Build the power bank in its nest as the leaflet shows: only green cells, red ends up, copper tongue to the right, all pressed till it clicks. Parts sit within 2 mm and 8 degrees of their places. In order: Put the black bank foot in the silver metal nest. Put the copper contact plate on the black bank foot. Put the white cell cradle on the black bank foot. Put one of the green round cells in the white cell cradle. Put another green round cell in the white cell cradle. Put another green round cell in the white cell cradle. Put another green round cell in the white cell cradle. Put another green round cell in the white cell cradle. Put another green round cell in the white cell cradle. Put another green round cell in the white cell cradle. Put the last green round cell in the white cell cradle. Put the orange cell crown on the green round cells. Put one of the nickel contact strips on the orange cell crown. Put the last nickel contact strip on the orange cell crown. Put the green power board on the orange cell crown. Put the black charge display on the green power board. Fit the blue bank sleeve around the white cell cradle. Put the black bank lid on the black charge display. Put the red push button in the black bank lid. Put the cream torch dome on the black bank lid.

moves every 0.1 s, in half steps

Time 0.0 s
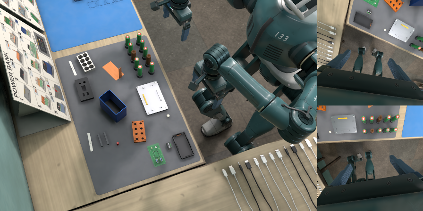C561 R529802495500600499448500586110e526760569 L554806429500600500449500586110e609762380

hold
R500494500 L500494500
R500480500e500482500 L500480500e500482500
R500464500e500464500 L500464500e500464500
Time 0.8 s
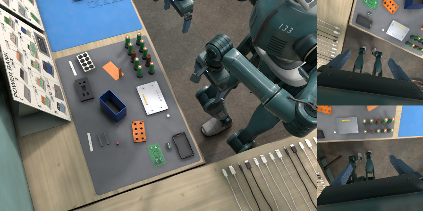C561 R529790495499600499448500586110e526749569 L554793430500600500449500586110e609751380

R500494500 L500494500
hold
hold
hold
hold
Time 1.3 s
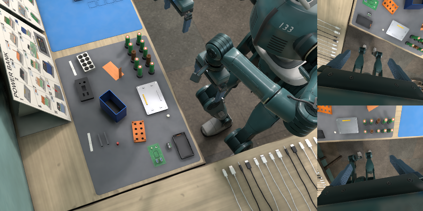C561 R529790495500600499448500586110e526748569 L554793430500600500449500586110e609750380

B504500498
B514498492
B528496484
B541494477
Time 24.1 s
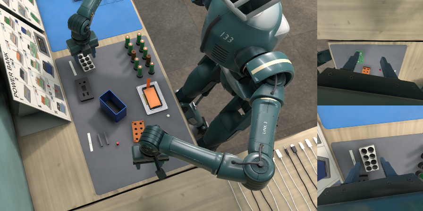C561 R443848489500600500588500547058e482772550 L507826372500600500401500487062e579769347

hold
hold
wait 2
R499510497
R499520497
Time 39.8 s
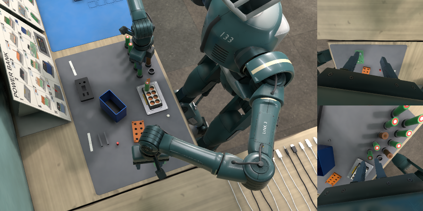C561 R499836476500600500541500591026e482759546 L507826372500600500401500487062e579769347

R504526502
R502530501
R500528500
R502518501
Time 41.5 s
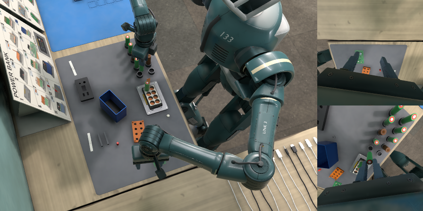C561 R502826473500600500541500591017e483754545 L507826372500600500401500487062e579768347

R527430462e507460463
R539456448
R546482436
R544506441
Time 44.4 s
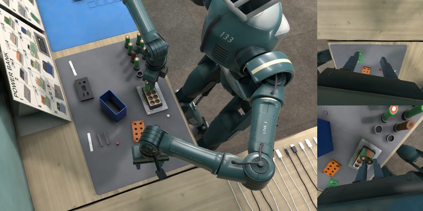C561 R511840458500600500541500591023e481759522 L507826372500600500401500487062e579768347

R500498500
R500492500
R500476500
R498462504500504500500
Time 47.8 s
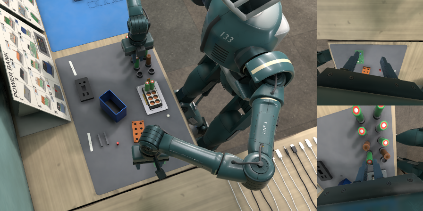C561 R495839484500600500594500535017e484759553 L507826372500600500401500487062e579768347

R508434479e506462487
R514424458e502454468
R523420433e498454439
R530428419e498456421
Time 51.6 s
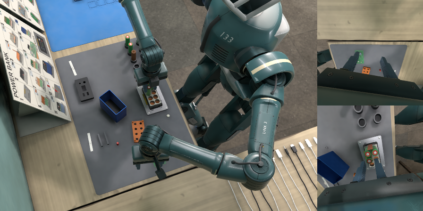C561 R508838451500600500594500535026e483755516 L507826372500600500401500487062e579769347

R499464521500496500500
R496472545500492500500
R493484574500488500500
R491496598500484500500e501490600
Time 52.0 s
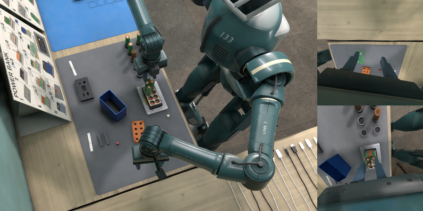C561 R507832461500600500592500540026e483751527 L507826372500600500401500487062e579769347

R491504611500482500500e508496613
R492510614501482498500e516506619
R492514609501482498500
R492516600502484501500
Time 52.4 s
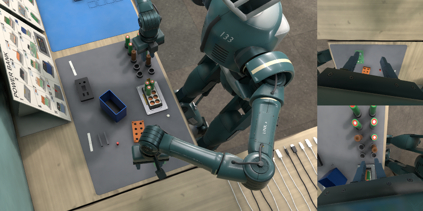C561 R505833485500600499585500553026e486752554 L507826372500600500401500487062e579768347

R494514577502488501500
R496510549503492499500
R497506525
hold
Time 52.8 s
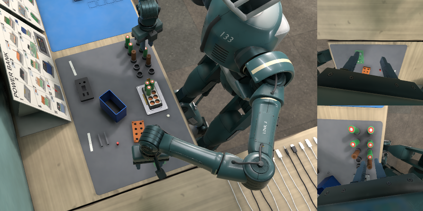C561 R504836497500600500581500558026e491756567 L507826372500600500401500487062e579768347

R500500500500500500500
hold
hold
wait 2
R502514501
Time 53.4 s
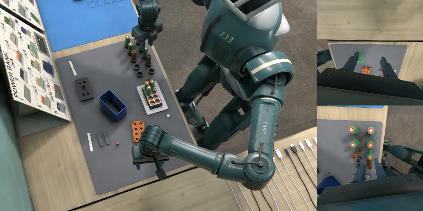C561 R504836497500600500581500558026e491756567 L507826372500600500401500487062e579768347

R502526501
R500530500
R500528500e494508490
R500518500
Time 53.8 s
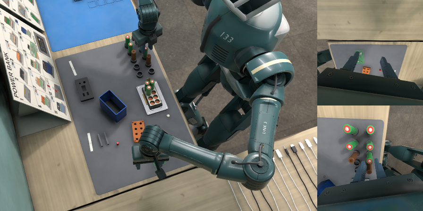C561 R504842498500600500581500558026e490758565 L507826372500600500401500487062e579769347

hold
hold
hold
R500500500500500500483
hold
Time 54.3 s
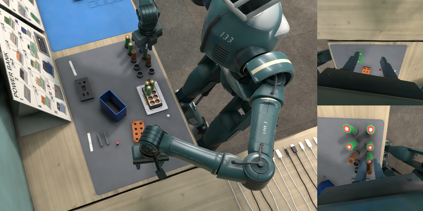C561 R504843498500600500581500558018e490758565 L507826372500600500401500487062e579769347

hold
hold
R500490500
R500470500
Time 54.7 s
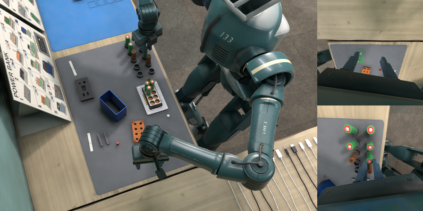C561 R504841498500600500581500558017e490758565 L507826372500600500401500487062e579769347

R500442500
R500416500
R503416490500496500500e517458506
R505436476500492500500e503462479
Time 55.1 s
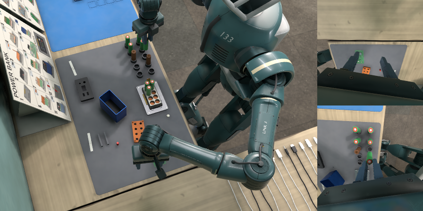C561 R504824496500600499580500560017e494751569 L507826372500600500401500487062e579769347

R511456450500484500500e485466444
R520476421500474500500e469468407
R526484399500468500500e466470382
R528486391500464500500e474476374
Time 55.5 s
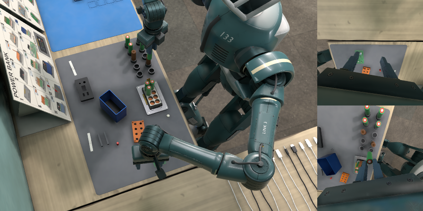C561 R509819478499600501566500575017e488744550 L507826372500600500401500487062e579768347

R530490388498462499500e485486375
R529496390498464499500e493498381
R526504404498468499500e497506396
R519516429498476499500
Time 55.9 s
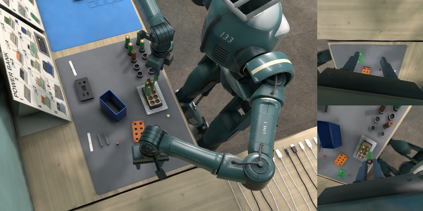C561 R515819456500600501545499589017e486742524 L507826372500600500401500487062e579768347

R509536458498486499500
R503558484
R499564497
R500554500
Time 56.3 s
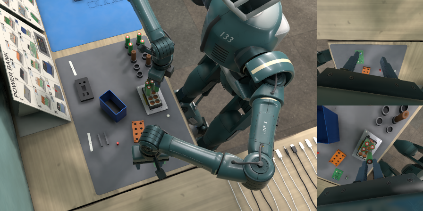C561 R516831452500600500541499591017e485749515 L507826372500600500401500487062e579768347

R500534500
R499514502499500502500
hold
hold
hold
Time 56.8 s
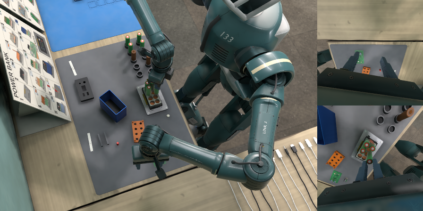C561 R516834452500600500541500591017e484751514 L507826372500600500401500487062e579768347

hold
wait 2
R489506504
R482510509
R488514507
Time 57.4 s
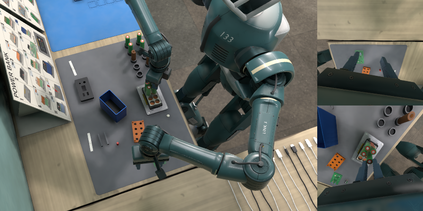C561 R514835453500600500541500591017e484752516 L507826372500600500401500487062e579768347

R496518503
R498524499
R500528500e500508491
R500518500
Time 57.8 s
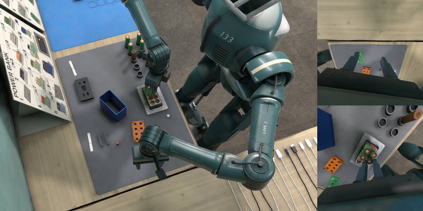C561 R513840453500600500541500591017e483754515 L507826372500600500401500487062e579769347

hold
hold
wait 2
R500502500500500500510
R498500499500500500509
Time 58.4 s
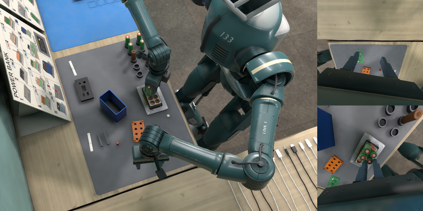C561 R513840453500600500541500591022e483754514 L507826372500600500401500487062e579769347

R498498499
R500492500
R501474503
R498458508500504500500
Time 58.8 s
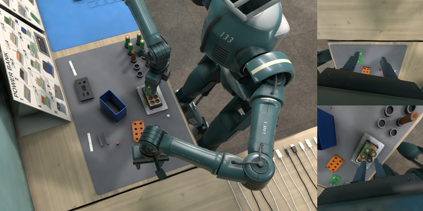C561 R513836454500600500542500591026e483753515 L507826372500600500401500487062e579769347

R492462530500512500500
R487476556500524500500
R478490587500538500500
R471498610501546498500e507488619
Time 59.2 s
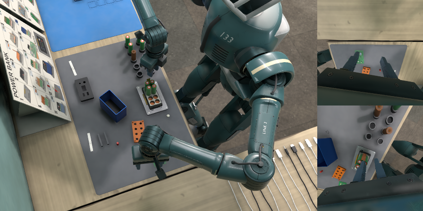C561 R509832469500600500561501579026e483749530 L507826372500600500401500487062e579769347

R470506621501550498500
R470512623502552501500
R470514621502552501500
R472514613503548499500e549548637
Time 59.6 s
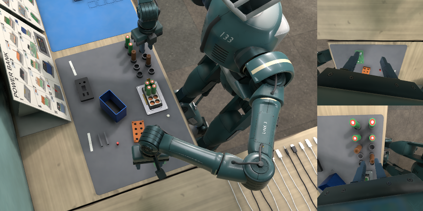C561 R503834495500600499587500550026e490751561 L507826372500600500401500487062e579769347

R479512590503538499500e549548610
R487510560502526501500e539538570
R492506530502512501500
hold
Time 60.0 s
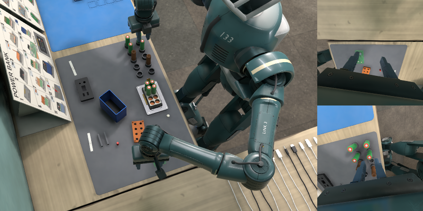C561 R500836506500600499594500535026e498759579 L507826372500600500401500487062e579769347

hold
hold
hold
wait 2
R500514500
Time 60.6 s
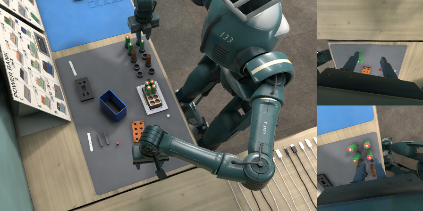C561 R500836506500600500593500536026e498759578 L507826372500600500401500487062e579769347

R500526500e493520497
R500530500e493528497
R499528502e496522500
R500518500e497514496
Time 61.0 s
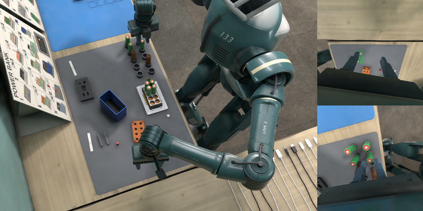C561 R500842506500600500593500536026e497764578 L507826372500600500401500487062e579768347

hold
hold
hold
R502500501500500500483
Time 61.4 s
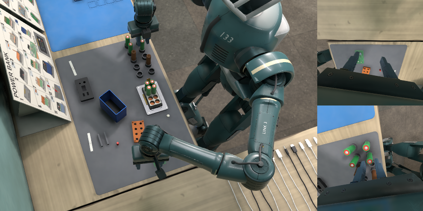C561 R500843506500600500593500536026e496764578 L507826372500600500401500487062e579769347

hold
hold
hold
R500496500
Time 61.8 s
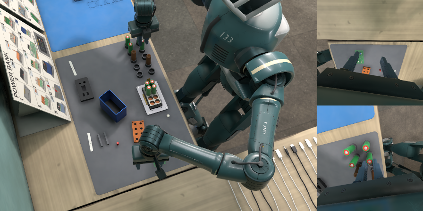C561 R500843506500600500593500536017e497764578 L507826372500600500401500487062e579769347

R500480500
R499458497
R502432483
R505416462
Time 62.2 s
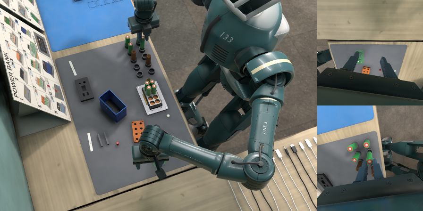C561 R500833505500600500593500536017e497761578 L507826372500600500401500487062e579769347

R508424442e472446442
R511442423e464444418
R514462402e457454395
R518478389e459464378
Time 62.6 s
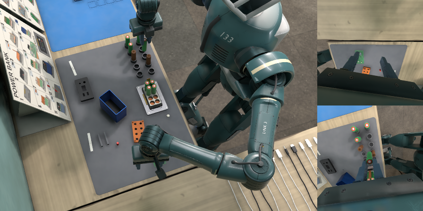C561 R503820488500600501593500536017e490750561 L507826372500600500401500487062e579769347

R520486385e469472372
R518488384e480480375
R519494383
R517502386
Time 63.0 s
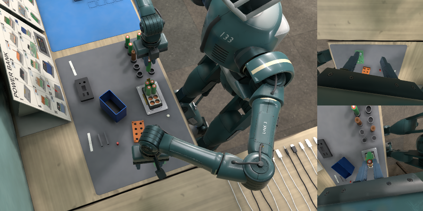C561 R507817463500600501593499536017e485745532 L507826372500600500401500487062e579769347

R516510399
R513522418
R508546446
R502568472
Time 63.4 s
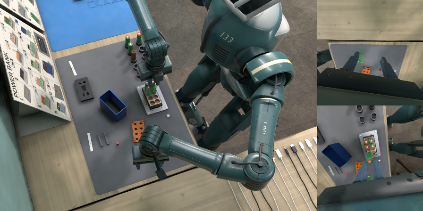C561 R511823445501600501593499536017e485749513 L507826372500600500401500487062e579769347

R498566490e497526479
R499548497e497518488
R500524500
hold
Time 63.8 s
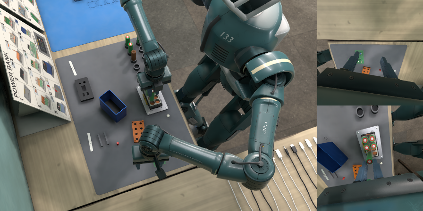C561 R511833443500600500593500535017e485754509 L507826372500600500401500487062e579768347

hold
R498500499
hold
R500500500
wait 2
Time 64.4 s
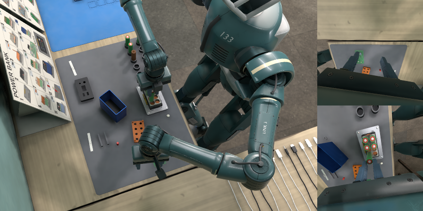C561 R510834443500600500593500535017e485754509 L507826372500600500401500487062e579768347

hold
R496502509
R494506517
R495510515
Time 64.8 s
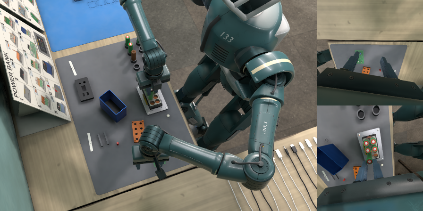C561 R510834445500600500593500536017e484754511 L507826372500600500401500487062e579768347

R498514508
R499514502
R500516500
R500520500
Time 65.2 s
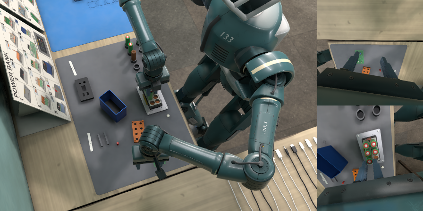C561 R509838446500600500593500536017e484756511 L507826372500600500401500487062e579768347

R500522500
R500514500
hold
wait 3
R500502500499500502510
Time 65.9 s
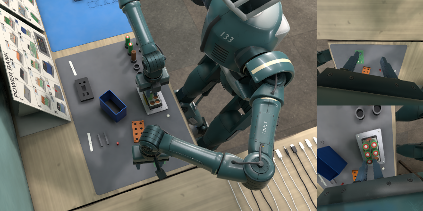C561 R509840446500600500594500535017e483757510 L507826372500600500401500487062e579768347

R500502500499500502509
R500498500
R500490500
R500476500
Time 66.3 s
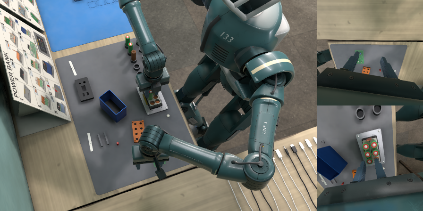C561 R509839446500600500594500535026e483756511 L507826372500600500401500487062e579768347

R498464504
R493464519501498498500
R485472540501496498500
R475486570500490500500
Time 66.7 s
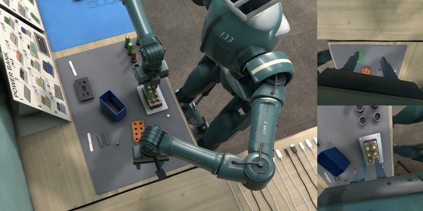C561 R508832450500600500593500537026e483753517 L507826372500600500401500487062e579768347

R465496596500488500500e495490602
R460500605500486500500
R460504607500486500500
R460508610502486501500
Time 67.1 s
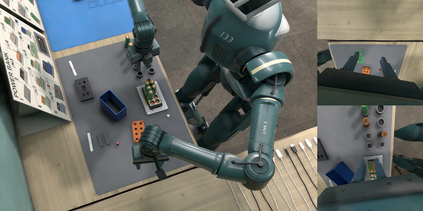C561 R499832473500600499589501546026e483752542 L507826372500600500401500487062e579769347

R461512608503486499500
R462514606503486499500e536516609
R465514596500486500500e543516599
R473510574500490500500
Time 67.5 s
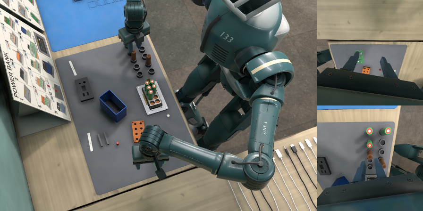C561 R491835496500600499583500556026e491757568 L507826372500600500401500487062e579769347

R484508548502494501500
R491504522
R497502507
hold
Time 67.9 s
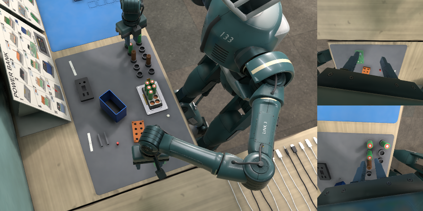C561 R489836502500600500581500558026e495759574 L507826372500600500401500487062e579769347

hold
hold
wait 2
R501512498
R501526498
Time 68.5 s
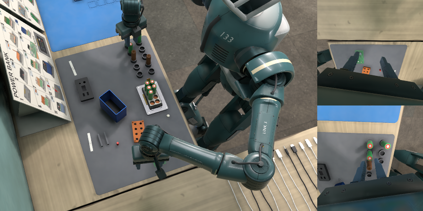C561 R489838502500600500581500558026e494759573 L507826372500600500401500487062e579769347

R500530500
R502528501
R500518500
hold
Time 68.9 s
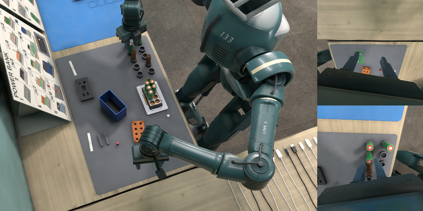C561 R489843502500600500581500558026e493761572 L507826372500600500401500487062e579769347

R500500500
hold
R500500500500500500483
hold
hold
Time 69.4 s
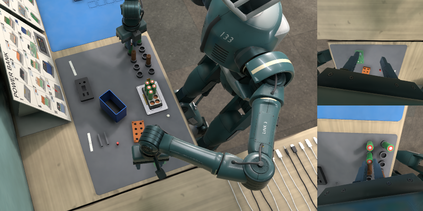C561 R489843502500600500581500558017e493761572 L507826372500600500401500487062e579769347

hold
R500496500
R500476500
R500450500
